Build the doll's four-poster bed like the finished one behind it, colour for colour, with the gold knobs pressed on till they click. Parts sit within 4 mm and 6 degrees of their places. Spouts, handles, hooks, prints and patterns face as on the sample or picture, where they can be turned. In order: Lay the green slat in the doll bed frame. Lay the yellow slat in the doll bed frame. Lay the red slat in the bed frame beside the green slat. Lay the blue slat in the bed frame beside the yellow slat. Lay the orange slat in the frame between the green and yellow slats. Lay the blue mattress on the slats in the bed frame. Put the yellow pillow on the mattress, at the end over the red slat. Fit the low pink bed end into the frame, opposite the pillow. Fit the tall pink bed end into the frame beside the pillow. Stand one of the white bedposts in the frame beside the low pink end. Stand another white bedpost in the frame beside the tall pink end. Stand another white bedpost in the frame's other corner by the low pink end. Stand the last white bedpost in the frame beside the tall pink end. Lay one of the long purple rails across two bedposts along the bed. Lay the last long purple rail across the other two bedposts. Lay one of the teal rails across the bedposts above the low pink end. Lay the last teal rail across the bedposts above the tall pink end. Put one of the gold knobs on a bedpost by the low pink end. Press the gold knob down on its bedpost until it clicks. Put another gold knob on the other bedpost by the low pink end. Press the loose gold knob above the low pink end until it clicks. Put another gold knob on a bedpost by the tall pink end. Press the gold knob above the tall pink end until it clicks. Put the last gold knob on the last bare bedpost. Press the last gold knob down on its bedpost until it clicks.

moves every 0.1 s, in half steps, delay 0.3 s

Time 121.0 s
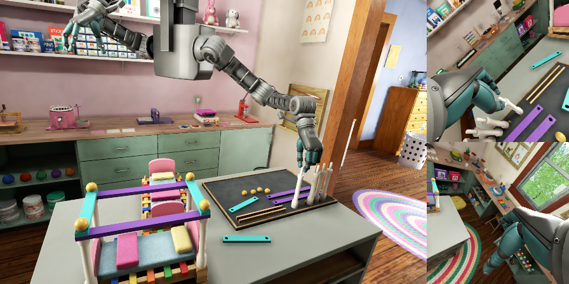C520 R382499463500600501445501417096t515488623i521606624m504606625r487607622e338459554 L580585428500600500483500598009t515470624i515436626m506456574r490460566e559538541

hold
hold
Lt500497501i500503500
L501500502t500497500i500505499m500500499r500500499
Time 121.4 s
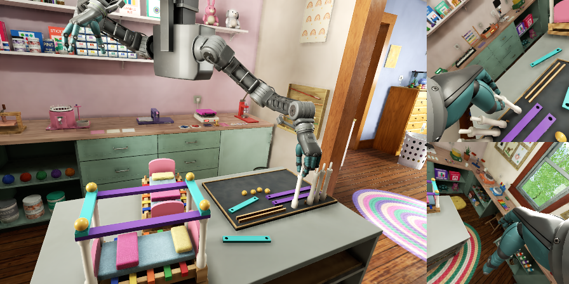C520 R382499463500600501445501417096t515488623i521606624m504606625r487607622e338459554 L580589428500600500483500598009t515470624i515436626m506456574r490460566e558539541

Li500503500m500500501r500501500
Lt500499500m500500501r500500501
Lt500496500i500504500r500500501
Li501505500
Lt500497500i500503500m500500499
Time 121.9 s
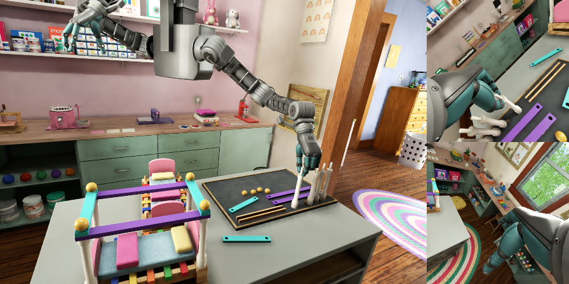C520 R382499463500600501445501417096t515488623i521606624m504606625r487607622e338459554 L580589429500600500483500598004t515467624i515439625m506457574r490460566e558539541

Lt500496499i501505499m500500498r500500499
Lt500494498i501506498m500500497r500500497
Lt500493498i501507498m500500497
Lm500500497r500500497
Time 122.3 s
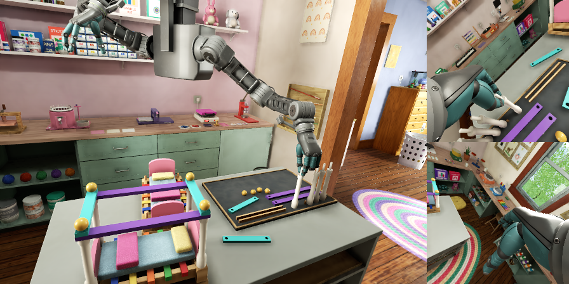C520 R382499463500600501445501417096t515488623i521606624m504606625r487607622e338459554 L580589429500600499483500598000t515464624i516443626m506456574r490460566e558539541

Lt501494498m500500497r500500497
Lm500500497r500500497
L500496500m500500497r500500497
L500482500
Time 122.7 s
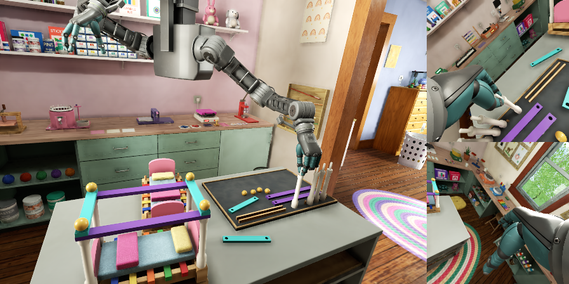C520 R382499463500600501445501417096t515488623i521606624m504606625r487607622e338459554 L580589429500600500483500598000t515463624i516444626m506456571r490460563e558539541

L498466500m500500497r500499498
L491458496500498500500
L477460493e509488498
L453460483
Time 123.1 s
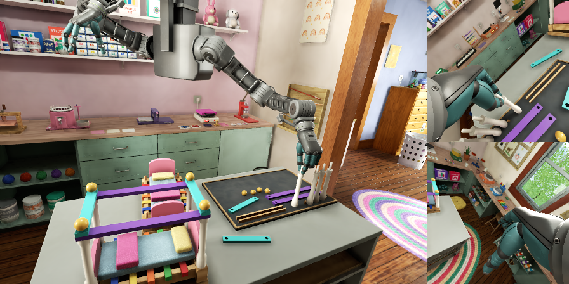C520 R382499463500600501445501417096t515488623i521606624m504606625r487607622e338459554 L580586428500600499482501598000t515463624i516444626m506456568r490460560e559539541

L432460476500498500500
L417464470
L409470468500498500500
L405470467500498500500
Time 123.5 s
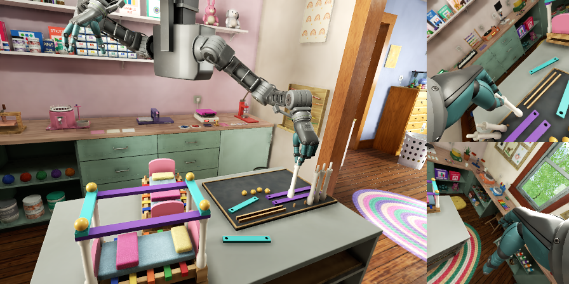C520 R383499463500600501445501417096t515488623i521606624m504606625r487607622e338459554 L573577426500600499481501598000t515463624i516444626m506456566r490459559e560537540

L405472467500498502500
L405474465500498502500e499490451
L405474465500498500500
L405474467500498500500
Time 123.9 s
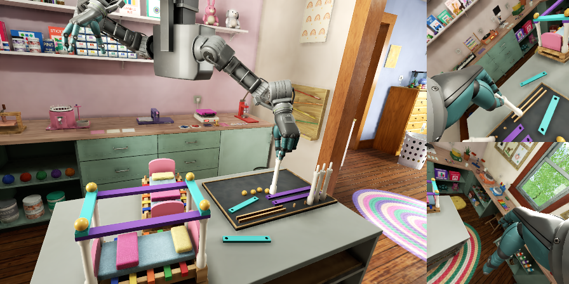C520 R382499463500600501445501417096t515488623i521606624m504606625r487607622e338459554 L553570419500600499480501598000t515463624i516444626m506456566r490459559e559537533

L405478467500498500500
L405478467500498500500
L405480465500496500500
L403482465e485466423
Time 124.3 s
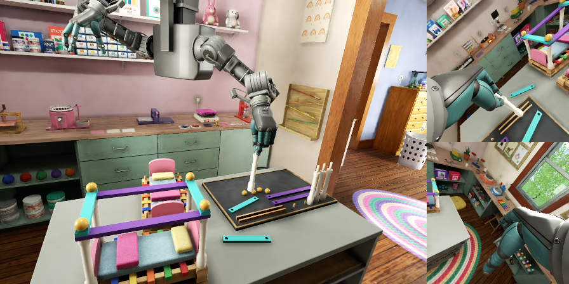C520 R382499463500600501445501417096t515488623i521606624m504606625r487607622e338459554 L532565411499600499478501598000t515463624i516444626m506456566r490459559e559535521

L403484467
L405484467500498502500
L405486465500496502500
L403488465
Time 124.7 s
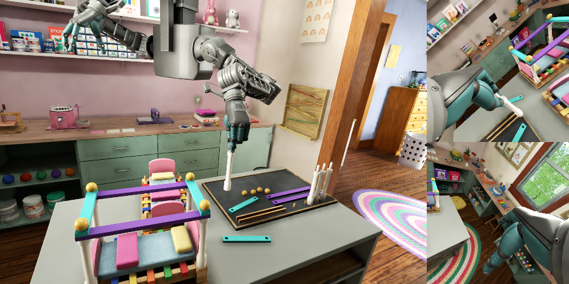C520 R382499463500600501445501417096t515488623i521606624m504606625r487607622e338459554 L511560403500600499476501597000t515463624i516444626m506456566r490459559e556529505

L402490464500498500500
L399490466
L399488466500498500500
L400492464
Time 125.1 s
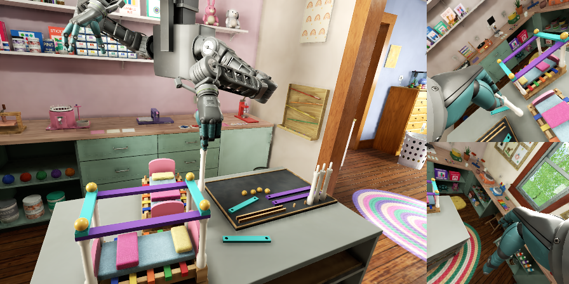C520 R383499463500600501445501417096t515488623i521606624m504606625r487607622e338459554 L490557396499600499474501596000t515463624i516444626m506456566r490459559e546526489

L401500466500498502500
L411514469
L424528474498498500500
L447542481
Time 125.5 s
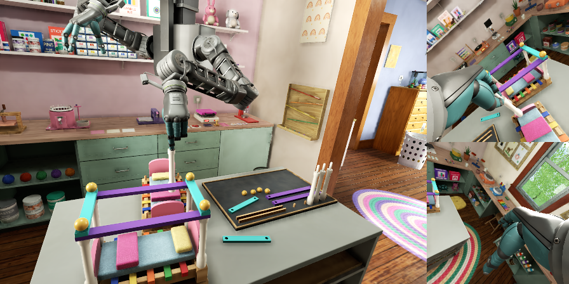C520 R382499463500600501445501417096t515488623i521606624m504606625r487607622e338459554 L468556388499600500472500596000t515463624i516444626m506456566r490459559e526531477

L468548488
L489542495
L496528499
L500514500
